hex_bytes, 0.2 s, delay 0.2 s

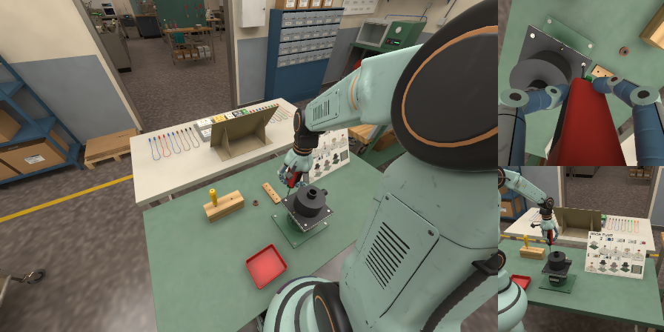R 167 490 398, 1 100 0, -48 0 88, 36, tips 0 -23 143, 27 8 145, -24 13 145. Base. Camera 790, 0 72 69, 100 0 0

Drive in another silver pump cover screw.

7F28118A3800800800D99800800800800800800800800800800800800
